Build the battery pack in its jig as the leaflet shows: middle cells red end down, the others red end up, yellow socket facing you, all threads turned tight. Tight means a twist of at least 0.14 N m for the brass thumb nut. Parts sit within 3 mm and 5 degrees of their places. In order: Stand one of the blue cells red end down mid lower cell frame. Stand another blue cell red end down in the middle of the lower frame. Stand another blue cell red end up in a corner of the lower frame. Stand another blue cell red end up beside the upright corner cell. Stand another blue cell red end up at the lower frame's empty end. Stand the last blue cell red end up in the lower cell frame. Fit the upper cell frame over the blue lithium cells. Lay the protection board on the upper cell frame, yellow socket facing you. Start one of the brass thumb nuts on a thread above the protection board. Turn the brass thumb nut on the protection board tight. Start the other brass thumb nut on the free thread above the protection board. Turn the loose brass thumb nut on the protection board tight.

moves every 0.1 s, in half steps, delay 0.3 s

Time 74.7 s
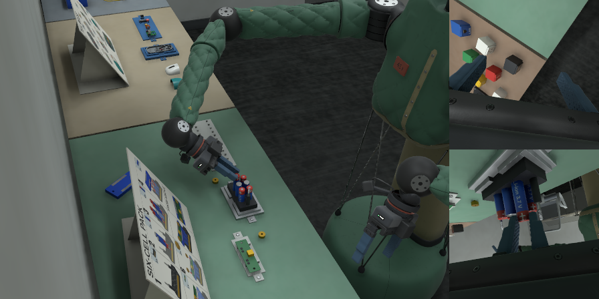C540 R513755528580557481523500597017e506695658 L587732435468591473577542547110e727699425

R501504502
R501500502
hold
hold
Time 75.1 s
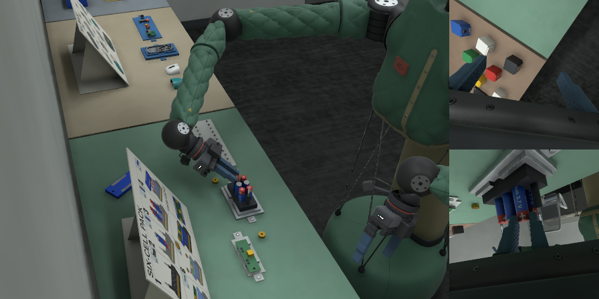C540 R513757528580557481523500597017e506696658 L587732435468591473577542547110e728699425

R499498503500500500510
R499498503500500500503
hold
R502496503
hold
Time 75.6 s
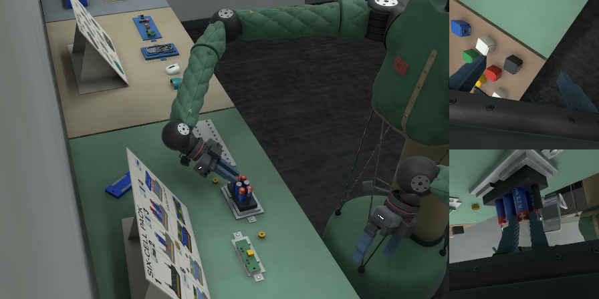C540 R513757528580557481523500597017e506696657 L587732435468591473577542547110e728699425

hold
hold
hold
hold
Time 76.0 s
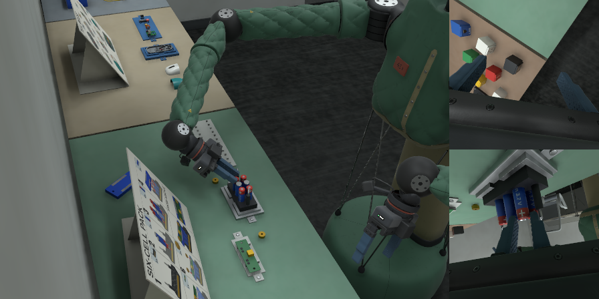C540 R513757528580557481523500597020e506696658 L587732435468591473577542547110e727699425

R501484502
R499468503498500501500
R486454504492496510500
R466452506485490521500
R434464510475484539500e500462496
R401480514467478550500
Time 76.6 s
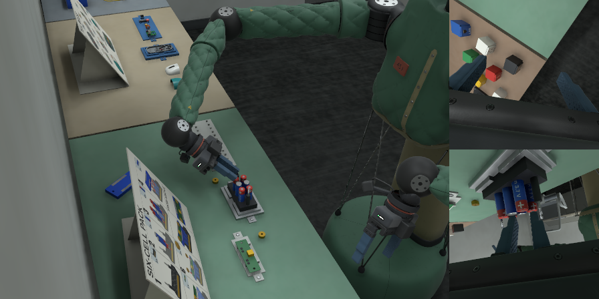C540 R512753529579558481523501597020e506695658 L587732435468591473577542547110e727699425

R379484517466474556500
R370490518470472558500
R365494517474468561500
R367498516477468558500
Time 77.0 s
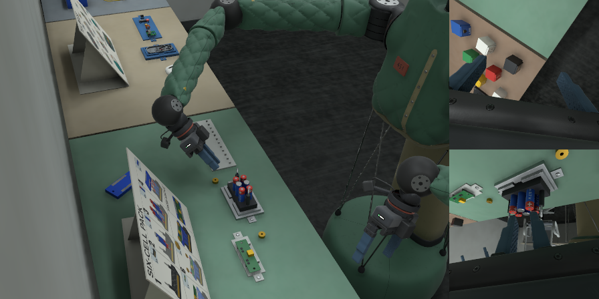C540 R495747530561576477504525597020e506686661 L587732435467591473577542547110e727699425

R364500515480466559500e501490483
R363506518484466562500
R363516518487464564500
R372526517493466561500
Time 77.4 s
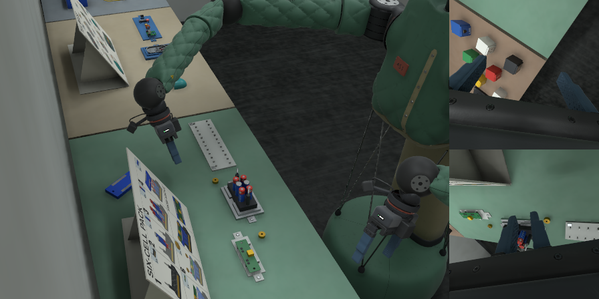C540 R466746534530591472468537587020e506682663 L587732435468591473577542547110e728699425

R392536514495468557500
R414546513497470553500
R444554508499478540500
R470552504499488526500
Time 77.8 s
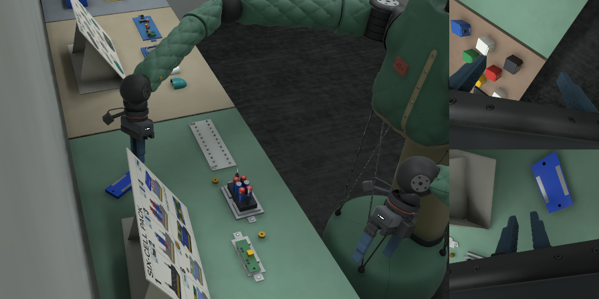C540 R437751537495595468432520571020e506681663 L587732435468591473577542547110e728700425

R488538503501494513500
R497524502
R501508502
hold
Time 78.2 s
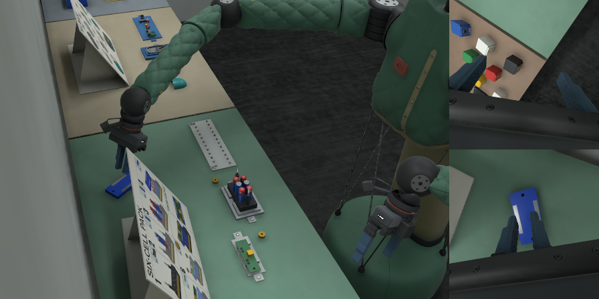C540 R426762539476591466420501560020e506686664 L587732435468591473577542547110e728700425

hold
R502502503498500501540
R502508503498500501540e498512478
R501514502500500500540
R503514501500500500540
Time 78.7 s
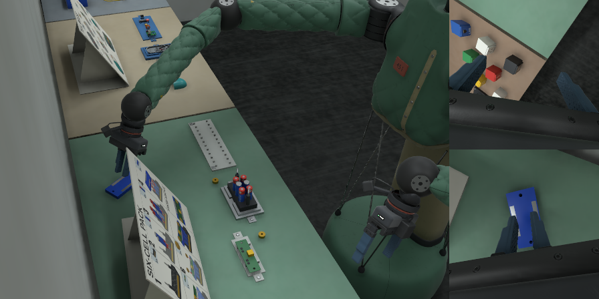C540 R425764539475591466420500559020e506688663 L587732435468591473577542547110e728700425

R504520502
R502516503498498501500
R502514503
R502512503
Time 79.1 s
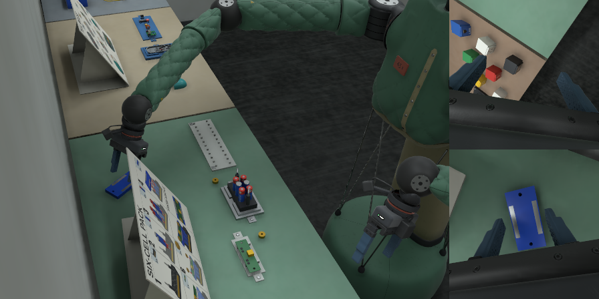C540 R425767538475591466420500559062e506688663 L587732436468591473577542547110e728699425

R503510501
R501510502
R501512502
R501512502
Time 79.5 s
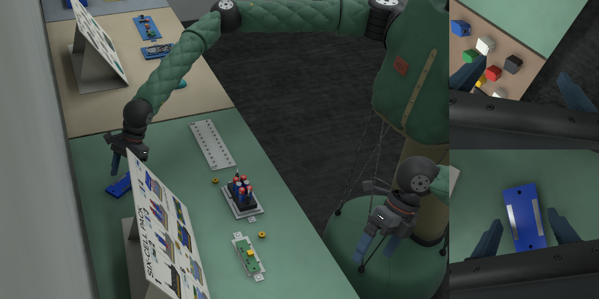C540 R426771539475590465419500559070e506691663 L587732436468591473577542547110e728699425

R502508503
R500504504
hold
R501498502
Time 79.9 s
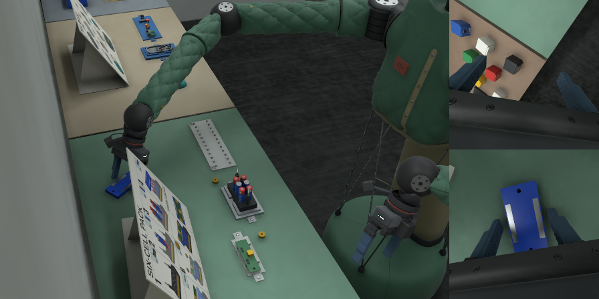C540 R426775538475590465419500559070e506692662 L587732435468591473577542547110e728699425

hold
hold
R502498503500500500460
R502498503500500500460
R501496502500500500460
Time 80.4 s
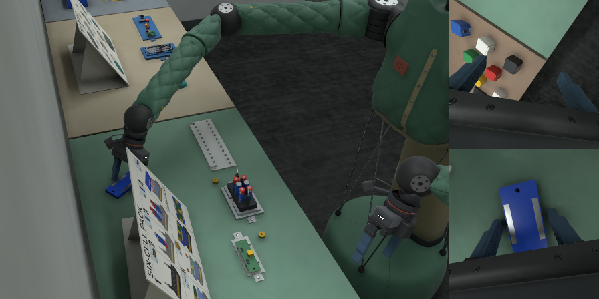C540 R426776538475590465419500559070e506693662 L587732435468591473577542547110e728699425

R501496502500500500490
R501496502500500500490
R502496503500500500490
hold
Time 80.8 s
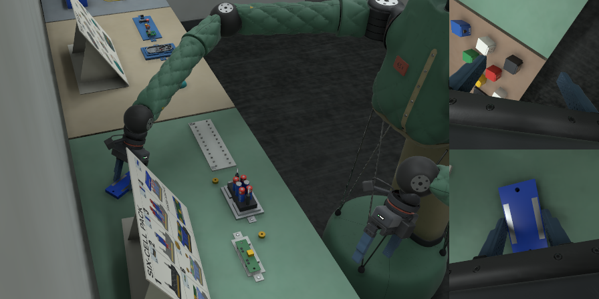C540 R426776538475590465419500559053e506693662 L587732435468591473577542547110e728699425

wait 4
R501480502
R502460503
R508434502500496500500
R521412499502492499500
R544398495503482498500
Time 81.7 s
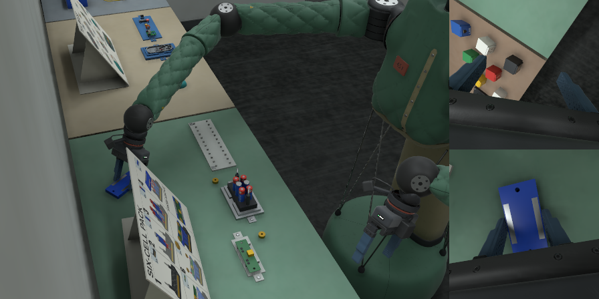C540 R426775538475591466419500559053e506692662 L587732435468591473577542547110e728699425

R568398492503474498500e503458510
R590416490503470498500e503458510
R607430487503468498500e502468508
R614450484503468498500
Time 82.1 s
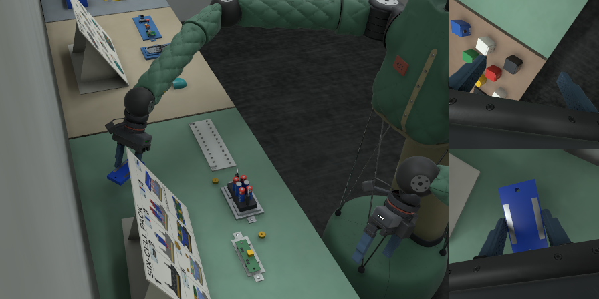C540 R431757538478591465415500553053e506684666 L587732435467591473577542547110e728699425

R623464483503466498500
R628484483501466497500
R628492480501466497500
R631498481501466497500
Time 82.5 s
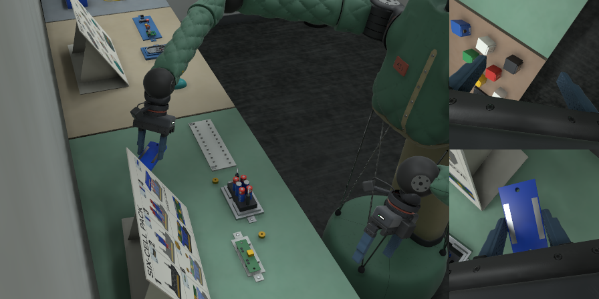C540 R452742534487592463405499532053e507674672 L587732435467591473577542547110e728699425

R630502482498464497500e498510485
R628506483496464498500e498510485
R628506483496466498500
R621512483496464498500
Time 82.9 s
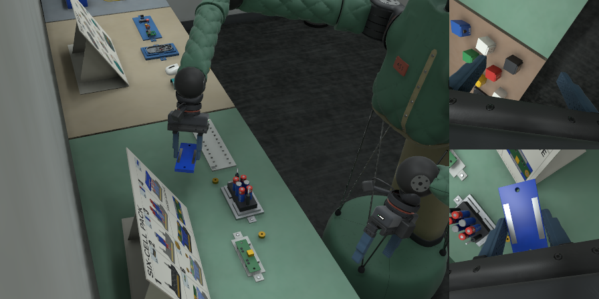C540 R480740529497593462400499507053e507674674 L587732435468591473577542547110e728699425

R599518486495466499500
R572530491495474499500
R542534496496484498500
R519528500499492498500
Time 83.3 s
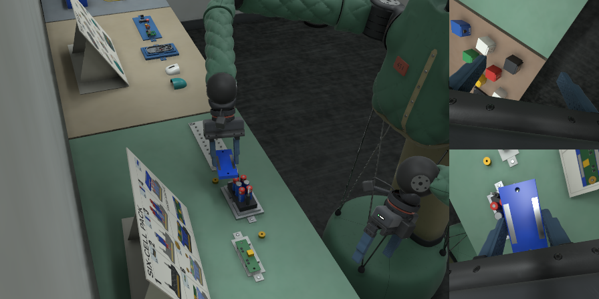C540 R507742525508592461402500480053e507675673 L587732435467591473577542547110e727699425

R505516501
R502506503
hold
hold
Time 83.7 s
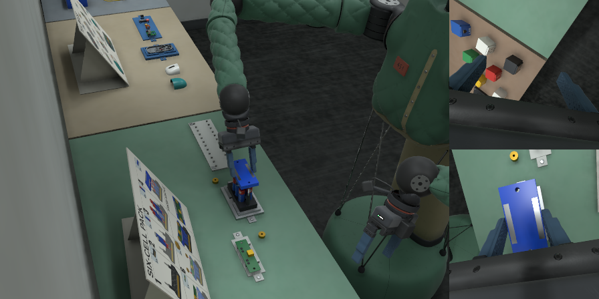C540 R518749523514591460406500466053e506681671 L587732435468591473577542547110e727699425

hold
hold
R501500502
R501502502498500501500
R500504504e499506491
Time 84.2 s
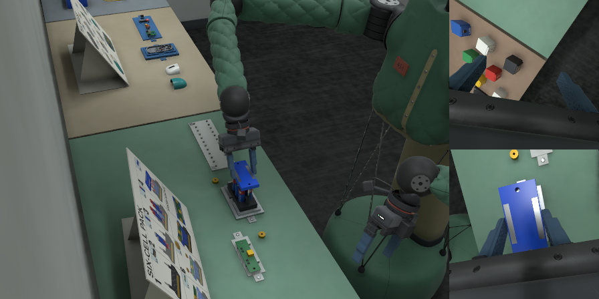C540 R518750523514591460406500466053e506681671 L587732435467591473577542547110e727699425

R500504504e499506491
R501502502e499510487
R501504502e499512487
R501506502e499512487
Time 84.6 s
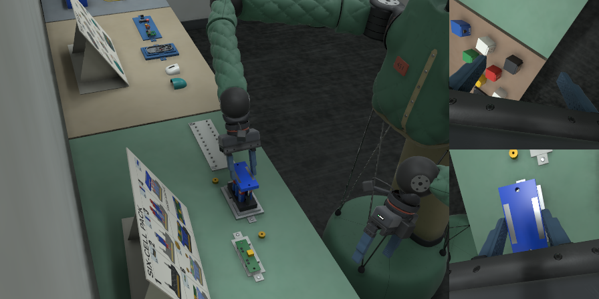C540 R518751523514590460406500466053e506681671 L587732435468591473577542547110e727699425

R501508502e499512487
R499506503e499510491
R502506503e499508491
R502506503e499512487
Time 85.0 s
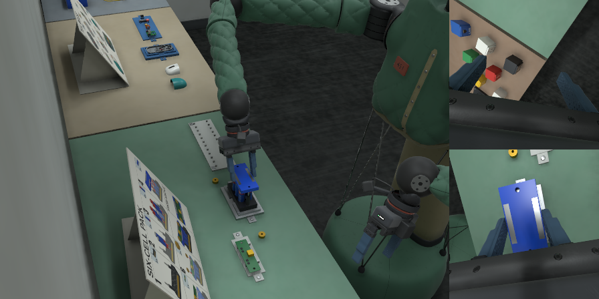C540 R518753523514591460406500466053e506682671 L587732435468591473577542547110e727699425

R501504502
R499506503
R499506503
R501506502
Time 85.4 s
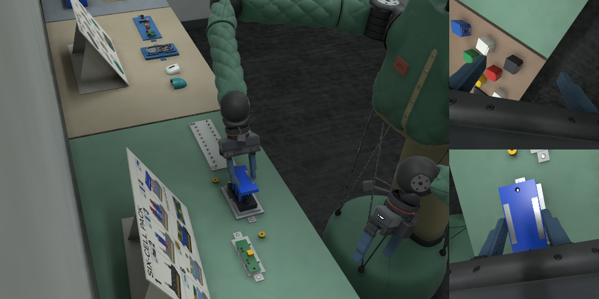C540 R518755523514590460406500466053e506683670 L587731435468591473577542547110e727699425

R502506503
R502506503
R501506502
hold
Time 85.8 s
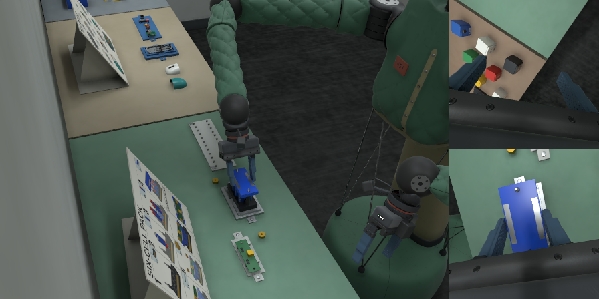C540 R518757523514590460406500466053e506684670 L587732435468591473577542547110e727699425

R501496502
hold
hold
hold
hold
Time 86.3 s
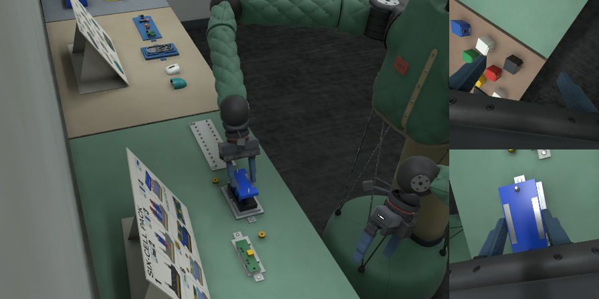C540 R518758523514590460406500466053e506685670 L587732435467591473577542547110e727699425

hold
R502498503500500500511
hold
R499498503
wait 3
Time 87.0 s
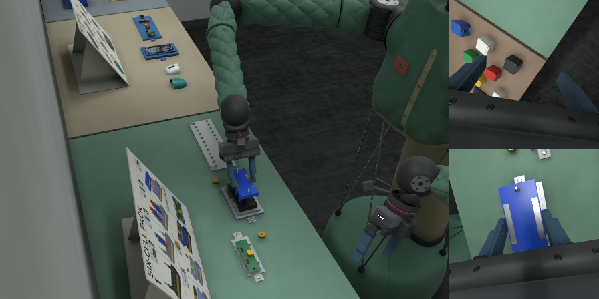C540 R518758523514591460406500466063e506685670 L587732435468591473577542547110e727699425

R501482502 L491496508496510498460
R500466504 L480496512494522494460
R495450519502500503500 L463498520491536489460
R489438540503502510500 L444502532487550487460
R477440573507502515500 L419508544484560486460
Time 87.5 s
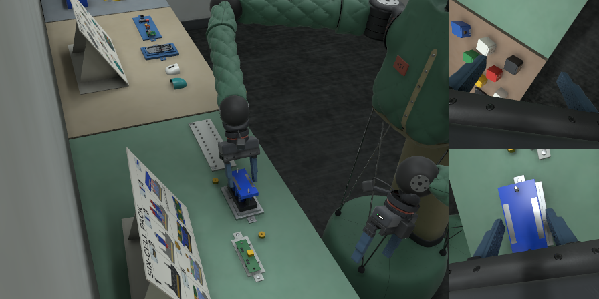C540 R518758523514591460406500466064e506684670 L587732436467591473578542546110e726700424

R467454600510502520500e512456565 L403512552482566485474
R461462613510504520500e516458579 L392518557479570485500e370528495
R461468617510504520500e519470585 L390526558479572485500e373524500
R463476616510502517500e520482584 L393532556480570486500e378526507
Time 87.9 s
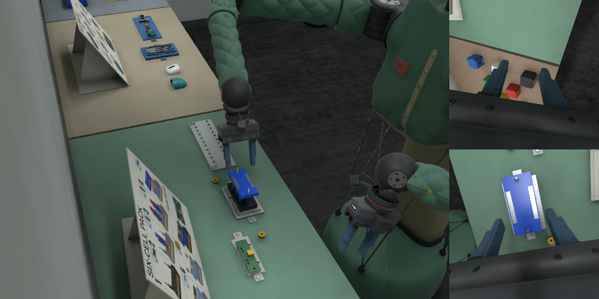C540 R515746532508592462406494467064e507677679 L574733442467591477593536510037e712704422

R462476619511502519500e524488586 L393540556481570488500e377528514
R461478617510504520500e529492586 L395544555481568488500e385526519
R462482614509504518500e530496585 L403548552482566490500e391524522
R461486620510504517500e534502587 L416554547481564493500e409524523
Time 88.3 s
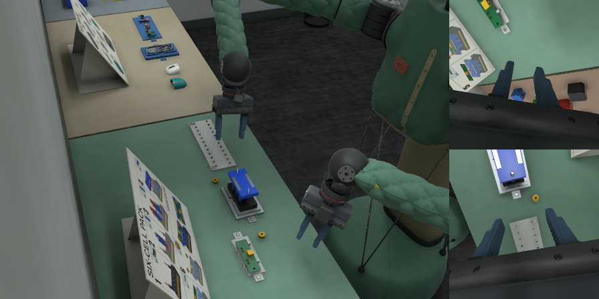C540 R506739557493595469407483469064e512669699 L550739454466592481586523455032e686709423

R461490617511504519500e537508583 L435554535482558494500e429520522
R465492608509502518500e536512574 L458554523488542496500
R469494599509502518500e534516568 L475554513493528497500
R474496577508504516500e524514544 L492538502497512499500
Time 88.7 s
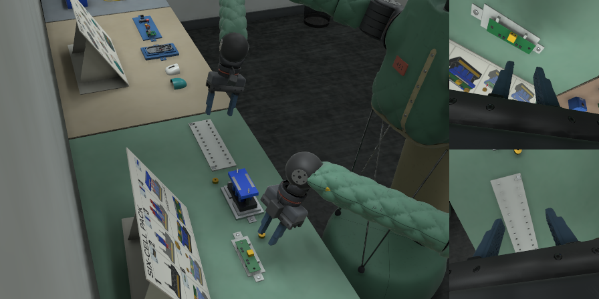C540 R498736583479595476409472470064e520667721 L528751465465593486554507416032e664713427

R481498561508504514500e518506529 L500522500498504501500
R489496540506502510500e509504515 L502508499
R494496525504500507500
R499498510502500503500
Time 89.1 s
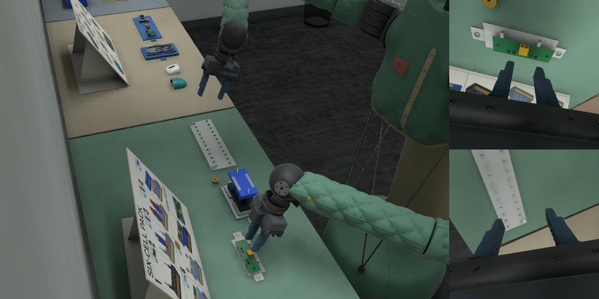C540 R490735604466592483413462470064e529670738 L521762469465593488533500406032e659717429

hold
hold
hold
R503496501
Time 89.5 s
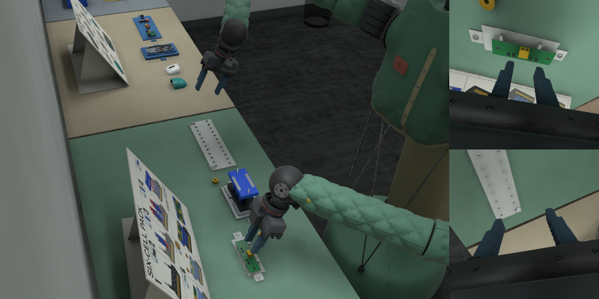C540 R488735610461591486415458469064e532671742 L521764469464593487533500406032e658717429

L503498498
R503496498 L505498497
L505498497
hold
hold
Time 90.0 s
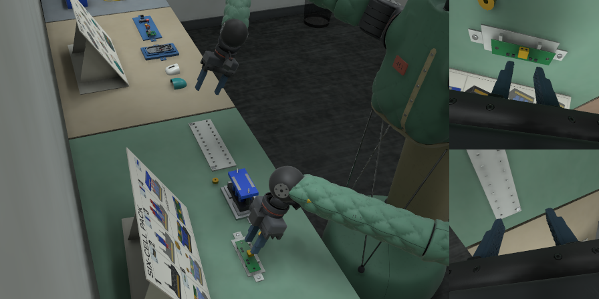C540 R488735610461591486415458469064e532671742 L521764469464593487533500406032e659717429

L500510504
L498524508500498500500
L498528508
L500524504
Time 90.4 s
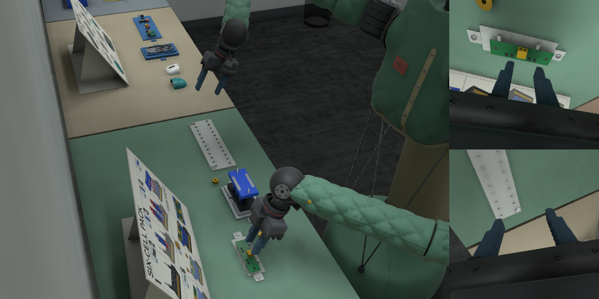C540 R488735610461591486415458469064e532671742 L522764469464593487533500406032e659717429

L501520502
L502514499
hold
hold
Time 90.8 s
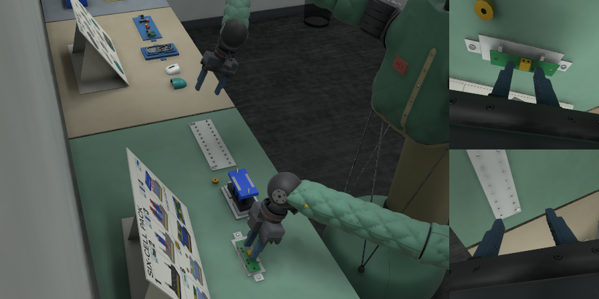C540 R488735610461591486415458469064e532671742 L521770470465593487534500406032e658720430

hold
L503498501500500500468
hold
hold
hold
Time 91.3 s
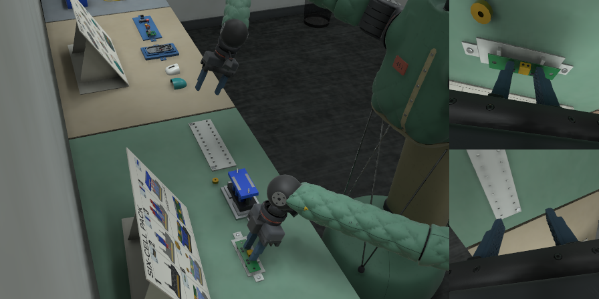C540 R488735610461591486415458469064e532671742 L521772470465593487534500406032e658721430

hold
hold
L502480499
L503458501
L502430508
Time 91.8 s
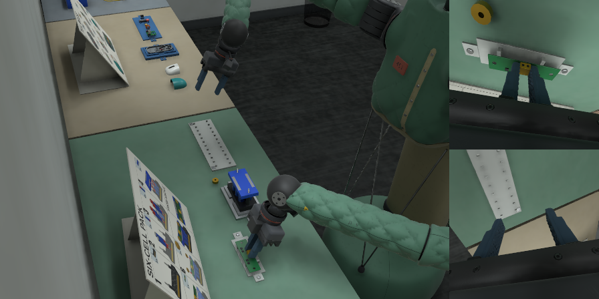C540 R488735610461591486415458469064e532671742 L521772470465593487534500406015e658721430

L501406518e478466499
L500392542e464460503
L498392569e450462510
R502498499 L497416598
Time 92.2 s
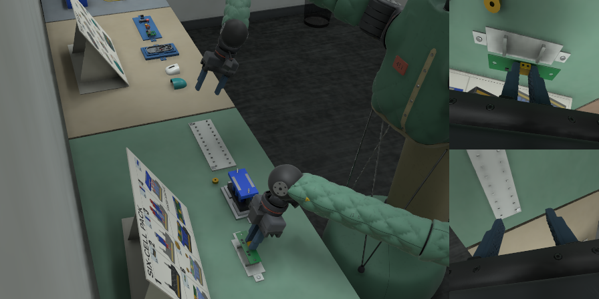C540 R488735610461591486415458469064e532671742 L521761471465593487534500406015e658718430

L496448617
L496474629
L496494629e421506536
L498508620
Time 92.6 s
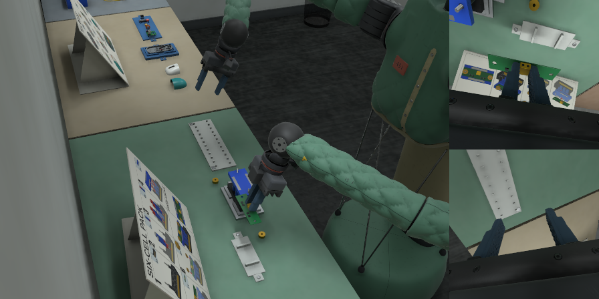C540 R488735610461591486415458469064e532671742 L520742489465593487534500406015e649710431

L499516606
L500530570
L500538542
L502532515
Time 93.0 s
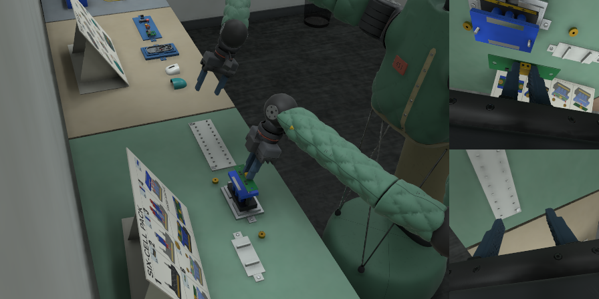C540 R488735610461591486415458469064e532671742 L519741516465593487534500406015e633711439

L503520505
L503506501
hold
R503496501
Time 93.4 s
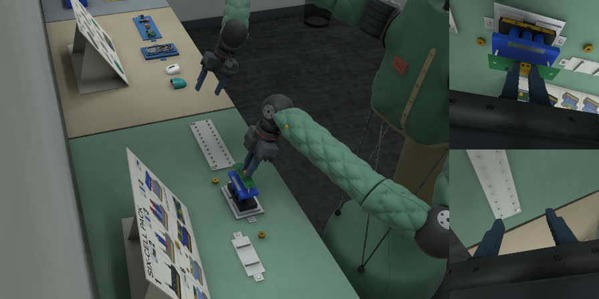C540 R488735610461591486415458469064e532670742 L519749524465593487534500406015e627716443

hold
L502498499
L500500500
L498502501
L500504500
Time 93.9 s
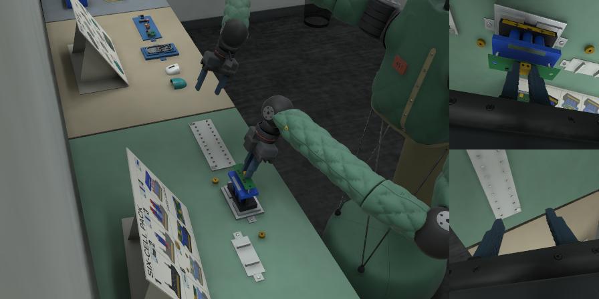C540 R488735610461591486415458469064e532670742 L519750525465593487534500406015e627716443

L502504499
L503504498
L502504499e498502501
L502506499
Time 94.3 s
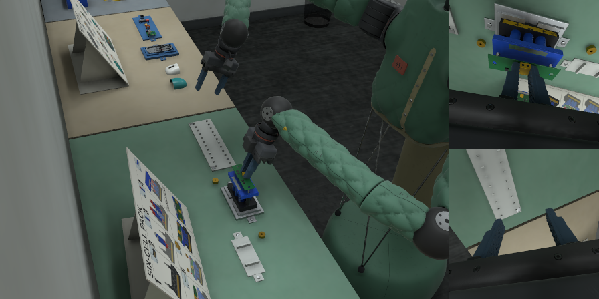C540 R488735610461591486415458469064e532670742 L518751525465593487534500406015e626717444

L503506501
L503508501
L502506499
L503508498
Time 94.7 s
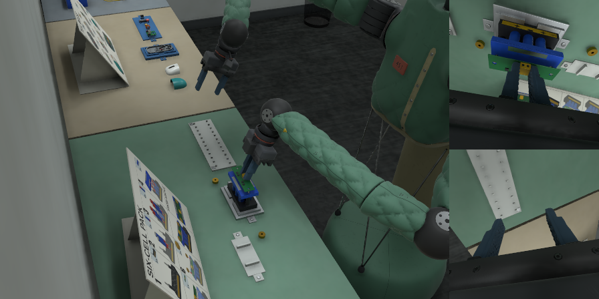C540 R488735610461591486415458469064e532670742 L518752525465593487534500406015e627717443

L504506500
L503502501
hold
hold
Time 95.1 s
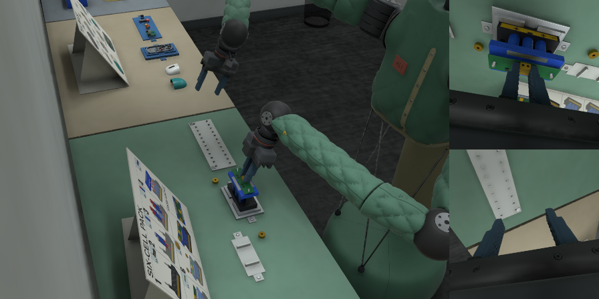C540 R488735610461591486415458469064e532670742 L518754524465593487534500406015e627718444

L502498499501500502511
hold
hold
hold
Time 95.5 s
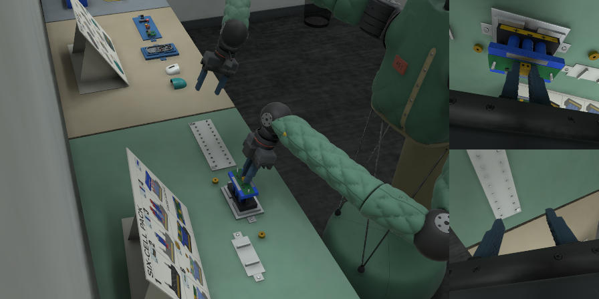C540 R488735610461591486415458469064e532670742 L518755525465593487534500406015e627718444

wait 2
L504482500500500500510
L504468495502498499500
L510460475507486493500
L521462450515472486500
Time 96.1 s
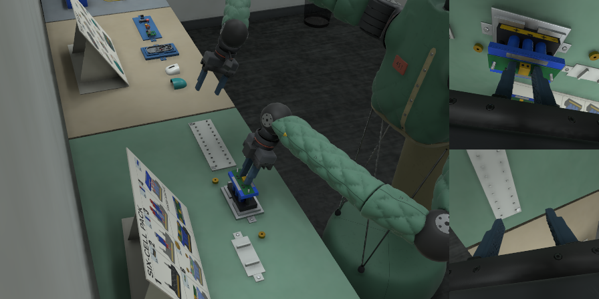C540 R488735610461591486415458469064e532670742 L518755525464593488534500406026e627719443

L533472419521458480500e532494480
L540488396523452477500e547496474
L540512389520450476500e549510477
L539536399518452475500e542520484
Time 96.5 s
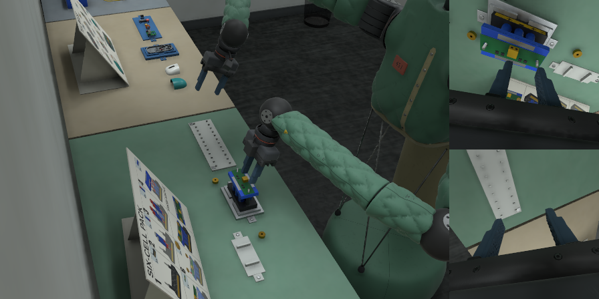C540 R488735610461591486415458469064e532670742 L521747517473596490547505412036e629716442

L531560425513460478500e526526493
L519572451507470484500
L510572475503482489500
L507560489501492495500
